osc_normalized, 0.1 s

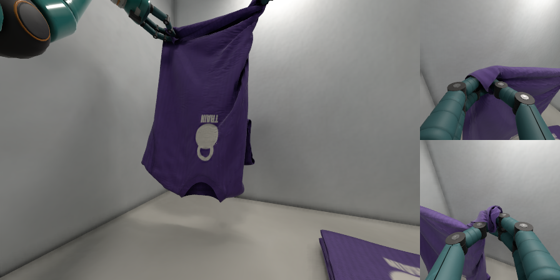R 605 -66 711, 98 17 -14, 17 -99 0, 0, tips 0 -3 145, 12 4 148, -12 3 147. L 674 245 694, 83 -54 -14, -54 -84 2, 0, tips 0 5 146, 12 -4 148, -12 -6 147. Base. Head 10 0. Camera 197 15 308, 99 17 0, 17 -99 0

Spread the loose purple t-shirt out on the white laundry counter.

[-0.003, -0.001, 0.001, 0.000, 0.005, 0.005, 1.00, 0.000, 0.000, 0.000, 0.000, 0.000, 0.000, 0.000, 0.000, 0.000, 0.007, 0.005, 0.007, 0.005, 0.007, 0.002, 1.00, 0.000, 0.000, 0.000, 0.000, 0.000, 0.000, 0.000, 0.000, 0.000, 0.000, 0.000, 0.000, 0.000, 0.000]
